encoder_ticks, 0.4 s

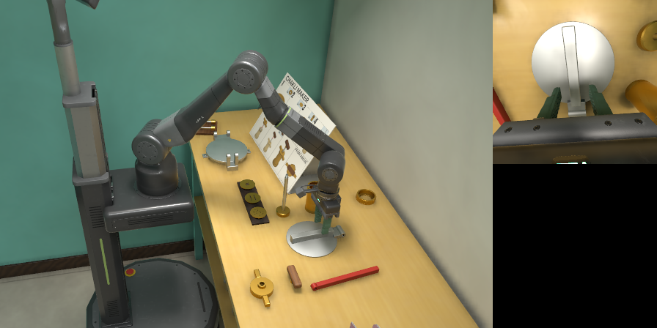R joints 29 52 70 0 58 148, 544 -341 57, -1 0 -100, -5 100 0, 46. Torso joints 490. Base. Camera -15 -1441 1153, 21 78 -58, 97 -24 4
2375,2641,2843,2045,2710,3736,46,490,0,0,2048

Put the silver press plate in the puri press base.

2375,2672,2850,2046,2670,3735,46,490,0,0,2048
